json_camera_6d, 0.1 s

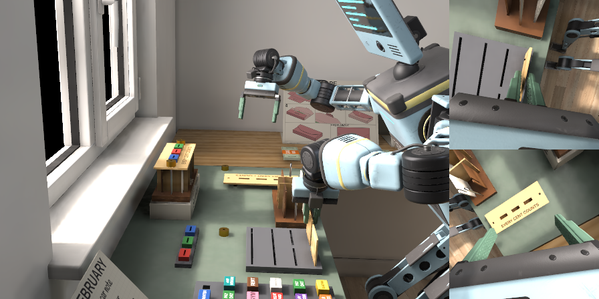R 114 -112 1874, -15 99 -7, -93 -12 35, 110. L 224 179 1404, -1 79 62, 100 4 -4, 13. Base. Camera 634, 2 -96 -28
{"right": {"position": [0.114, -0.112, 1.874], "rotation": [-0.333, -0.114, -0.936, -0.931, -0.120, 0.346], "gripper": 0.110}, "left": {"position": [0.224, 0.179, 1.404], "rotation": [0.057, -0.615, 0.786, 0.998, 0.041, -0.040], "gripper": 0.013}, "base": [0.000, 0.000, 0.000]}

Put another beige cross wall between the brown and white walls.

{"right": {"position": [0.114, -0.112, 1.874], "rotation": [-0.333, -0.114, -0.936, -0.931, -0.120, 0.346], "gripper": 0.110}, "left": {"position": [0.224, 0.179, 1.404], "rotation": [0.056, -0.615, 0.787, 0.998, 0.041, -0.039], "gripper": 0.000}, "base": [0.000, 0.000, 0.000]}
